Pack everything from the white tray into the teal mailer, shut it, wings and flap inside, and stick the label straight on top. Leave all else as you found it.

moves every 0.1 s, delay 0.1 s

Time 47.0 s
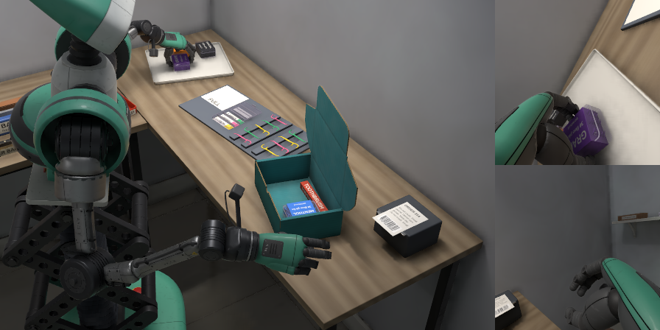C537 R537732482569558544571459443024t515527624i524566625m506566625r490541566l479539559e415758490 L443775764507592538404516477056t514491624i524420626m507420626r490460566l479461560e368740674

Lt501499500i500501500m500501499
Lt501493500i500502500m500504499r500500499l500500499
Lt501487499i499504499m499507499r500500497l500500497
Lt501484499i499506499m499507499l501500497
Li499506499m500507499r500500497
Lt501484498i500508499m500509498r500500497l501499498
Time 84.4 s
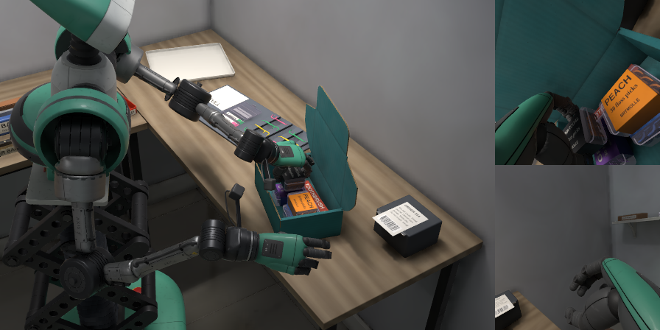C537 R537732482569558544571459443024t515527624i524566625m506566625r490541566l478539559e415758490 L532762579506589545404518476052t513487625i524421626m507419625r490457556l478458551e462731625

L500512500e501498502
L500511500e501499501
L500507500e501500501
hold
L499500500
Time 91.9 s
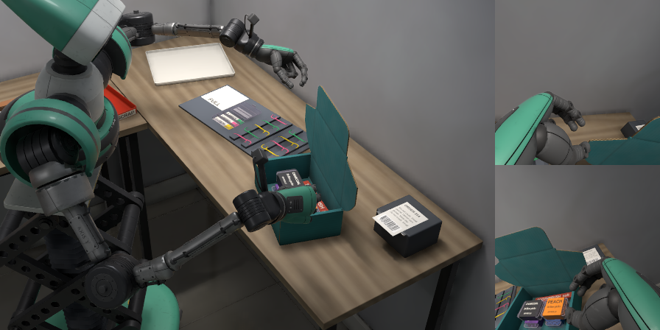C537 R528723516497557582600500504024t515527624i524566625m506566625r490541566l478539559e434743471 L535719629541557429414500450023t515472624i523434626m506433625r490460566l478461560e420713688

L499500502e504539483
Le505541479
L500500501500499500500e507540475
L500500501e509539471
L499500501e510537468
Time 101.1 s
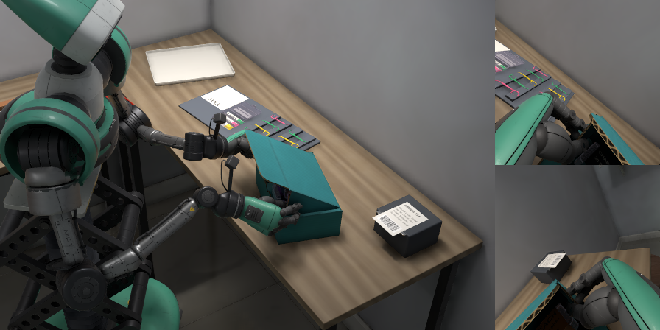C537 R530753538569542559565499424006t514534625i525555627m506553625r490543557l479542552e413758482 L517755594589541480478500402005t514468625i525447627m506448624r490457557l479458552e416761638

Rt500498500i500506501m500503500 Lt500502499i500496500m500497500
R500500500t500495500i500509499m500507500r500499501l500499501 L500500500t500505500i500493500m500493501r500501501l500501501
R494495495i500509498m500508500r500498503l500498503 L492495502t501504500i499491498m500493501r500502504l500502503
R487489488t501499500i500510498r500497504l501497503e492494484 L483490504t501500500i500489497m500494501r500500504l500501502e493499509
R480484484499500500500t501502499i500502499r500499506l500499505e488492479 L477485506501501501500t500498500i500490498r500500504l501502503e490498513
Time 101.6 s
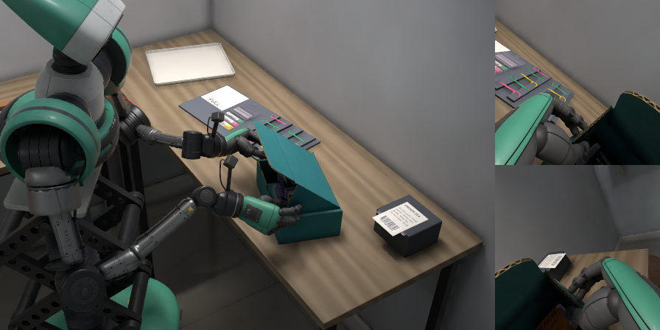C537 R527751536568542559566499425019t514529625i524565626m506562625r490540560l479539554e411757479 L514753594589541479477500403017t515471624i524439625m506439625r490459561l478460554e414761640

R478480486497500499500i500498500r500500505l500500504e487491480 L478485507501504501500i500498500r500499503l501502503e490496517
R483480496493499497500 L493491508502510503500r500500502
R489483508489498495500i500498500r500500502l501500502 L509500508503515504500t500499500i499504500r500500502l500500502
R494485516487498494500 L519504508503519505500i500502500
R495486518486499494500t500497501i500503500m500503500 L520505508503520506500
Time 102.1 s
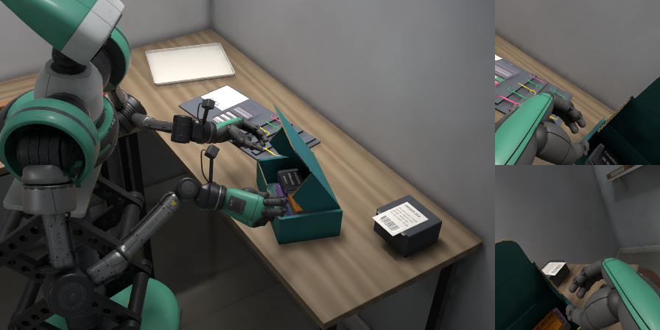C537 R519742535570546555567485427016t515531624i524563626m506563626r490540566l479539559e409755474 L512750598581547465460501409016t515469624i524437626m506438625r490458564l479462558e412756652

R495485517486499493500t500493501i500506500m500507500 L517502508503520506500r500501501l500499501e507478536
R495485517487499493500t500494500 L514501508503520506500e507474537
R495486517487498494500 L511499508503520506500r500501501e506471537
R495486517487498494500 L509498509503520506500l501500501e506469535
R494487516487499493500t500499500 L508497509503520506500e506466534
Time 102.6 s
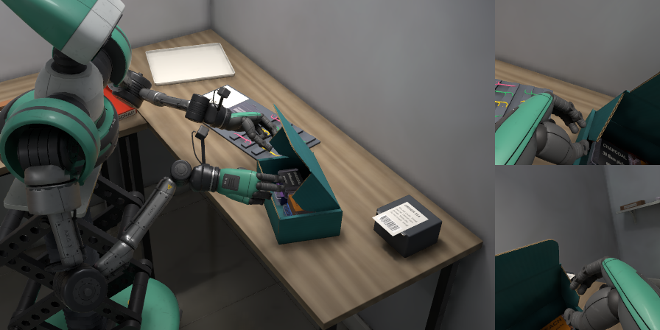C537 R517735543574550544565461435029t515525624i524569626m506569626r490540566l479539559e414756478 L518752601559558444431500428016t515469624i524438626m506438625r490460566l479461559e415744670

R494486516487499493500 L507496509502521506500
R493486516487499493500 L505495508502521505500
R493486515487498493500 L504497508502521505500
R493486515488498493500e512499503 L505497508502520506500
R493485515488498494500e513498503 L505497508502520506500
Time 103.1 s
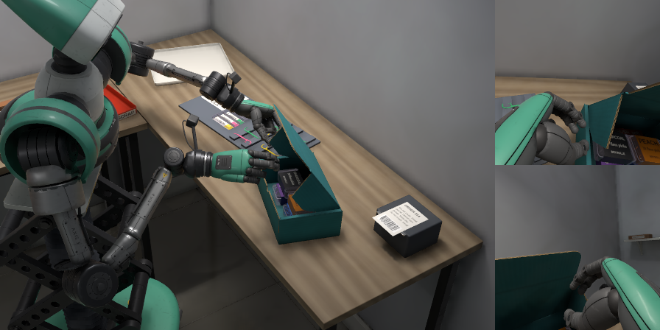C537 R514728551580549535560440448030t515524624i524569626m506569626r490540566l479539559e419756481 L520750606530565430411494456016t515469624i524438626m506438625r490460566l479461560e418725683

R493486514488499495500 L505498508502521506500
R494485514487498495500 L505498509501521505500
R495486513487498495500 L505499509500521505500
R496486513487497495500 L505499508500521505500
R498485512487496495500 L505499508500521504500
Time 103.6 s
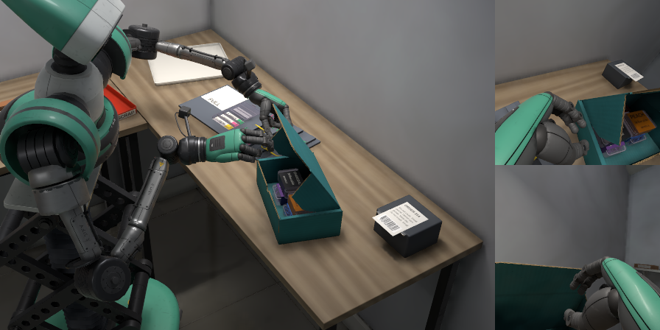C537 R511721558583549526555424465030t515524624i524569626m506569626r490540566l479539559e425755484 L522750611499567426402486488016t515469624i524438626m506438625r490460566l479461560e424718685

R500485511487496496500 L504499508500521504500
R502485510487496497500 L504500509500521504500
R503485509487495498500e519490498 L505500508500521503500
R505484508487495498500e520487495 L505501508499521503500
R507484506487494498500e520486494 L505501508499521503500
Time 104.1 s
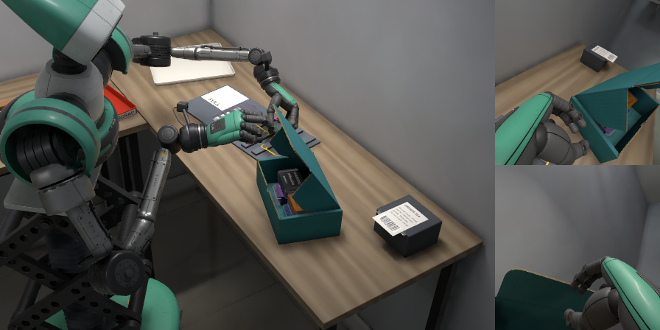C537 R512713563584550521553416488030t515524624i524569626m506569626r490540566l479539559e434751484 L524750616469566432405479523016t515469624i524438626m506438625r490460566l479461560e435723678

R508484506487494498500e519486494 L505500508500521502500
R509486505487494498500 L505501508500520502500
R507488504489495498500 L504500506500516502500
R505491502492496499500 L503500504500512501500
R502494501 L501500502500507500500
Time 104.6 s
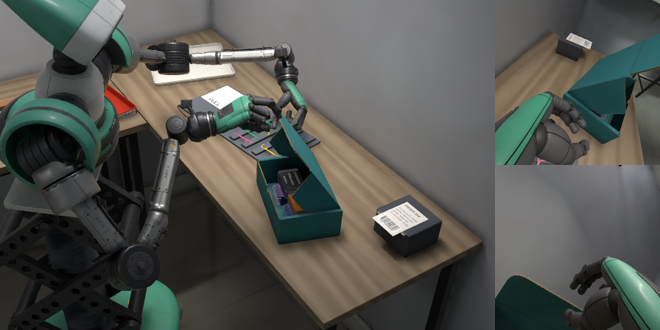C537 R516707565584551518550414510030t515524624i524569626m506569626r490540566l479539559e442744481 L525750620447564444417475551016t515469624i524438626m506438625r490460566l479461560e448722668

R501497500499499500500
hold
hold
hold
R499500500 L500499500t515494500i501487502m500494502r500500501
Lt539478491i503460498m500479505r500502515l500501504
